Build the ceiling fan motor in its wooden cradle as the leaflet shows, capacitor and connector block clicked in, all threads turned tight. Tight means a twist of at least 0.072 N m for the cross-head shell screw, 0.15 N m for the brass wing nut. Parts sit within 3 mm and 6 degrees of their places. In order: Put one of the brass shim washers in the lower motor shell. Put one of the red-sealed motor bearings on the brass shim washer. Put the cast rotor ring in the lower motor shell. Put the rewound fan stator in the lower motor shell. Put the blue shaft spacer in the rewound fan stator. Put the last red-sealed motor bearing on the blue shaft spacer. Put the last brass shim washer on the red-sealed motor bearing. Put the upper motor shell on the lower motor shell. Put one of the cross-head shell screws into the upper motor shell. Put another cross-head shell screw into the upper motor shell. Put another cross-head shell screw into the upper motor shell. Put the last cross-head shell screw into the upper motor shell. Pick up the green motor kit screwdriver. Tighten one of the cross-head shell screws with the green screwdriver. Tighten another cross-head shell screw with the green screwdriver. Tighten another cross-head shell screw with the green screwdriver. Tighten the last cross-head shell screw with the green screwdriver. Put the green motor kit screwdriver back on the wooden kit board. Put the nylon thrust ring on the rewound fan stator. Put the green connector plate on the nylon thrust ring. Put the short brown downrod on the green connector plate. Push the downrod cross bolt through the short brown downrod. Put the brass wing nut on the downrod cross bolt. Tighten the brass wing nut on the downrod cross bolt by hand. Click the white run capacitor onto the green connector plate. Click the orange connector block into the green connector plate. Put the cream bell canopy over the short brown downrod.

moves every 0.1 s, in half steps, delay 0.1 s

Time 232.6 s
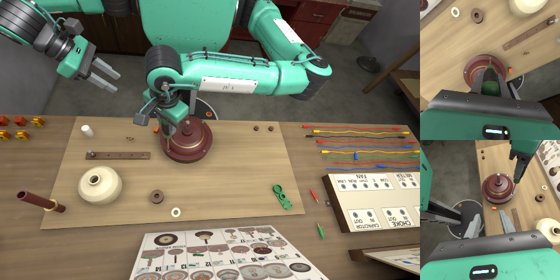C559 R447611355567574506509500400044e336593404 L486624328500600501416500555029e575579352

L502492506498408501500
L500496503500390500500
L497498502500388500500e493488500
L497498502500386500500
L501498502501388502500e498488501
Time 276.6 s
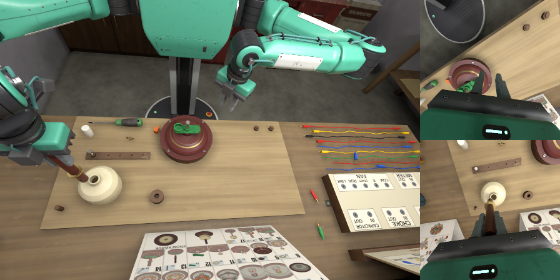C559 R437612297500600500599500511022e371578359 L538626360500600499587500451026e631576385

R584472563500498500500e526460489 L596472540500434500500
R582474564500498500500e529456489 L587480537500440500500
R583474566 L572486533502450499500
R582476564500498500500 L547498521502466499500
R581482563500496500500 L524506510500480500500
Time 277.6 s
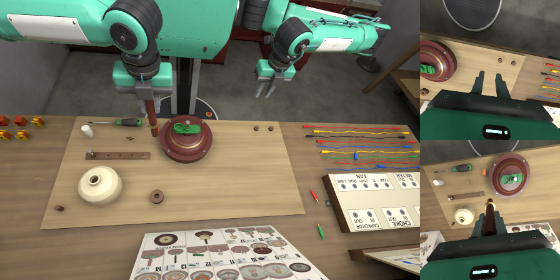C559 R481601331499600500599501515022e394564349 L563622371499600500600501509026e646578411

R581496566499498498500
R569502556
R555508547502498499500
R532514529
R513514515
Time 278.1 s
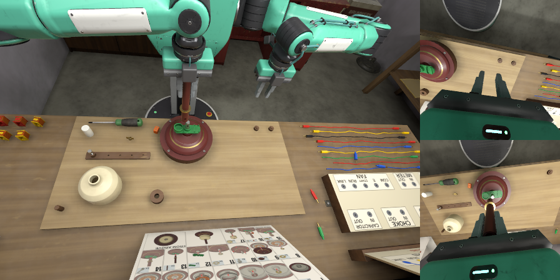C559 R500603346500600500599500517022e408562345 L563622371499600500600501509026e646578411

R502508506
hold
R500498503
hold
hold
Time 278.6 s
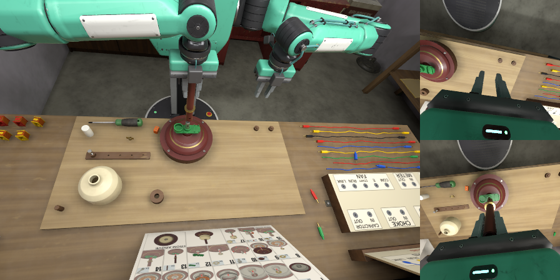C559 R501605347500600500599500517022e409563345 L563622371499600500600501509026e646578411

hold
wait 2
R495496503 L497498502
R492496503 L494498502
hold
L494498502
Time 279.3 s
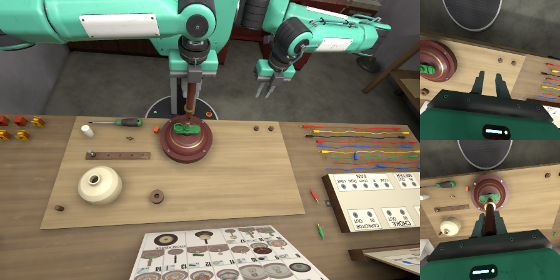C559 R501604347500600500599500517022e408563345 L563622371499600500600501509026e646578410

hold
hold
hold
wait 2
R498500501e501494502
R497504500
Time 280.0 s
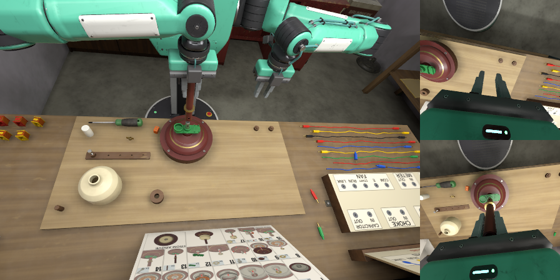C559 R501605347500600500599500517022e408563345 L562622371499600500600501509026e646578410

R496506498
R496508498
R496508498
R496508501
R497508502
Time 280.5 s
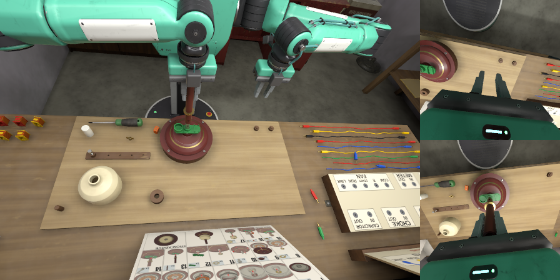C559 R500607346500600500599500517022e407564345 L562622370499600500600501509026e646578410

R498508501
R498506501
hold
hold
hold
R498514504
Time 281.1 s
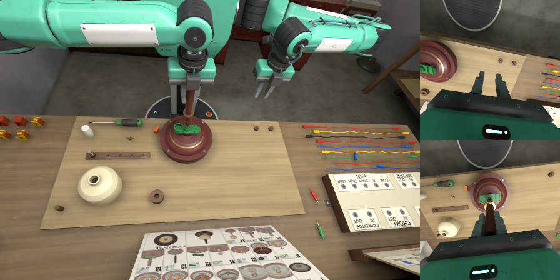C559 R500609346500600500599500517022e407565345 L562622371499600500600501509026e646578410

R498532504
R498530501 L498498501
R497518500
R497508502
R498504504498500501510
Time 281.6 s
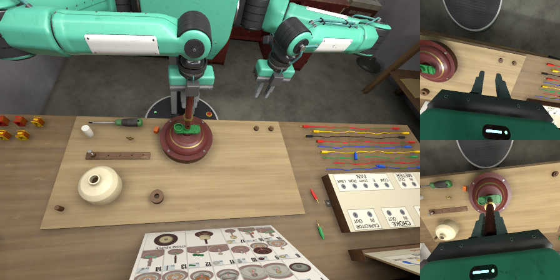C559 R500616346500600501599500517022e407569344 L562622370499600500600501509026e646578410

R500500503498500501509
hold
hold
hold
R497498502
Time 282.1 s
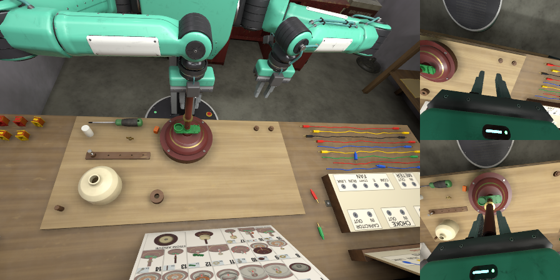C559 R501616346499600500599501517031e408568344 L562622370499600500600501509026e646578410

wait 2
R497462502
R497426502
R497406502500502497500
R491408501502508496500
R463436497508518494500e463478517
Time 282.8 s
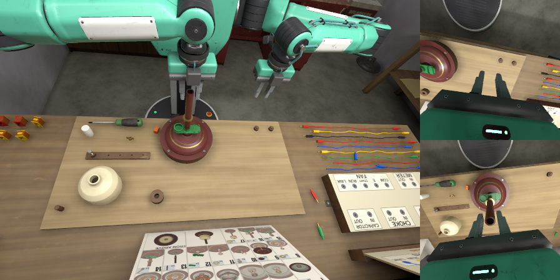C559 R500601346501600500599499515031e407560346 L562622371499600500600501509026e646578410

R433472488515528490495e426504520
R414508482517536486500
R406532481518540485500
R406546481520542486500
R411550482518542487500
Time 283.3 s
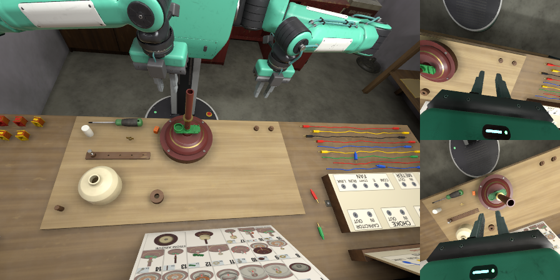C559 R481599341514598512598488484026e382569354 L562622370499600500600501509026e646578410

R416556481518542487500
R416558481518542485500e408554560
R416560481518542485500e414550566
R416558481518542487500e426548565
R420560480518540487500e434544566
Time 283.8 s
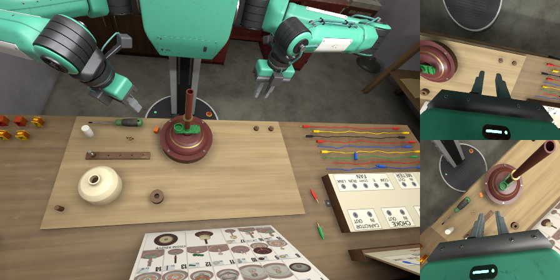C559 R458615335533592520582483445026e357584370 L562622370499600500600501509026e646578410

R422562479517540486500e439536570
R422562479518542485500
R422562479518542485500
R422564479518540487500
R421564478518540487500
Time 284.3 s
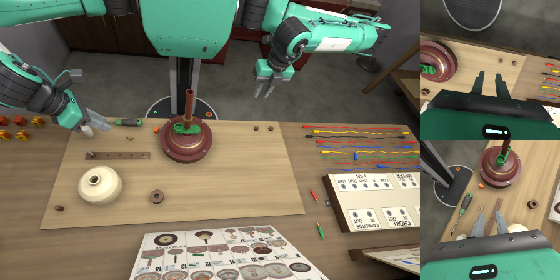C559 R437632329553583519552486416026e343593389 L562622371499600500600501509026e646578410

R423566478517542486500
R426566479517542486500
R436558482516536488500
R450550484513530491500
R470536489508520494500
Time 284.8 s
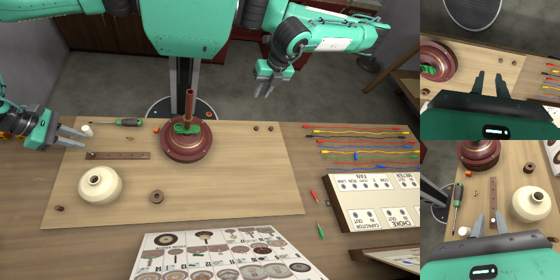C559 R418649323568573510518497402026e337597401 L562622371500600500600500509026e646578410

R489522495505512497500
R499510498502506499500
hold
hold
hold
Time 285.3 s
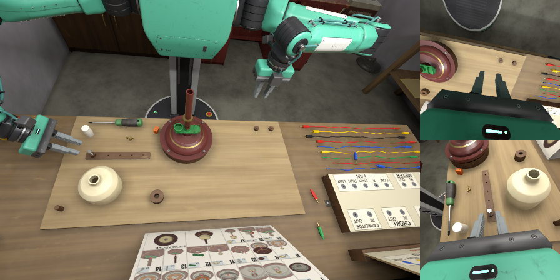C559 R415654322570571506509500400026e337598402 L562622370500600500600500509026e646578410

hold
hold
R504498502
hold
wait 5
R512510504
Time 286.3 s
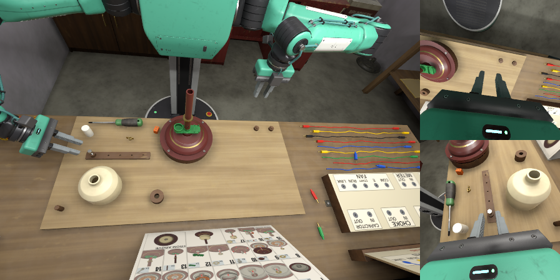C559 R416654322570571507509500400026e337598402 L562622370500600500600500509026e646578410

R525522504
R528524505e507502483
R521518505499502498500
R515512504
R511508505
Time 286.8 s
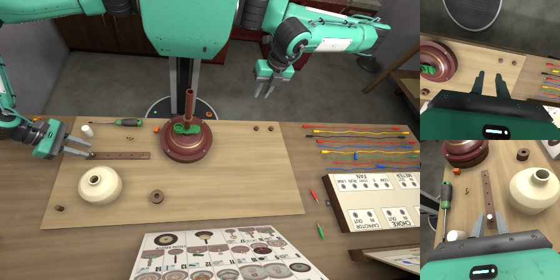C559 R421660322571570506508499400026e338599399 L562622370500600500600500509026e646578410

R507504503
hold
hold
R500498503500500500474
hold
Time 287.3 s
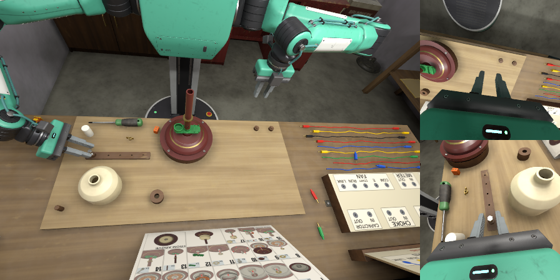C559 R422661323571570506508499400018e338599399 L562622370500600500600500509026e646578410

R501498502
hold
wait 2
R501468502
R503438505498498504500
R520436518490486514500
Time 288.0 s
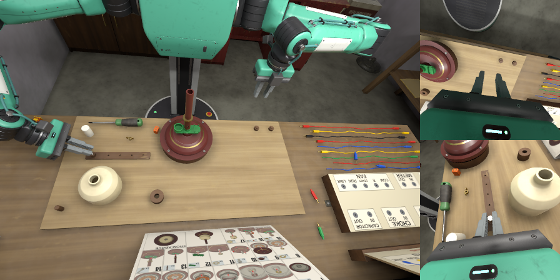C559 R422656322571571506509499400011e338598400 L562622370500600500600500509026e646578410

R541450530478472525500
R563468541471460535500
R575478550467456543500
R582484554465452544500
R584488556465452544500e542480424
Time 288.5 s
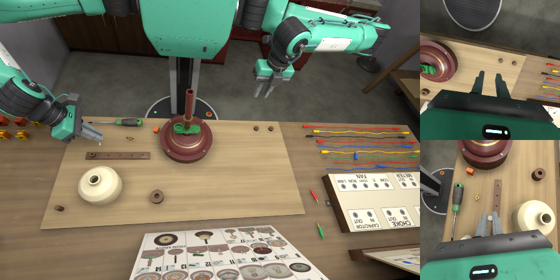C559 R436646332545589504542484410011e342593390 L562622370500600500600500509026e646578410

R581490556465454544500e557474411
R582488554464452543500e572474400
R583490552464452543500e596472390
R583490552465454544500e621468383
R585492550465454544500e641464384
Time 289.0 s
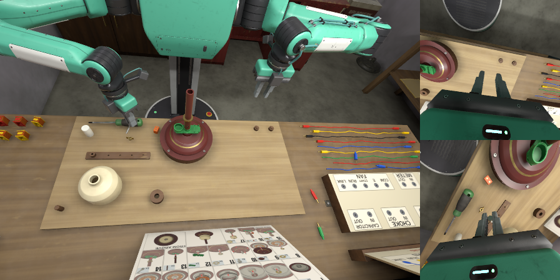C559 R458644347508598483582484445011e365586363 L562621370500600500600500509026e646578410

R586492549465452544500e671460392
R588490548465452544500
R589492550465454544500
R592492548464452543500
R592496540466454541500
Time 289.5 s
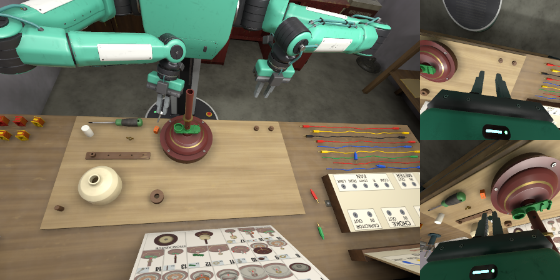C559 R481642359483585449598512487011e418575341 L562622370500600500600500509026e646578410

R583498524469458536500e689440511
R569498508475466530500e652418532
R539498492485480518500e581432528
R512500486495492506500e527460518
R498500487e502470510
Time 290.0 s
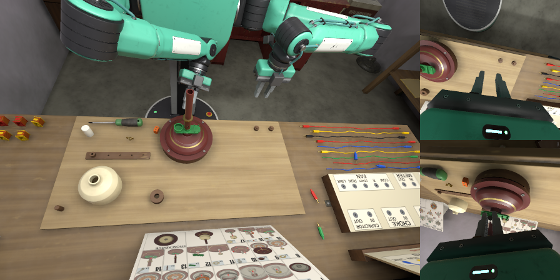C559 R499642362481565427592537510011e450560346 L563622371499600500600501509026e646578410

Re504478509
R501496502500500500500
hold
R498498501
hold
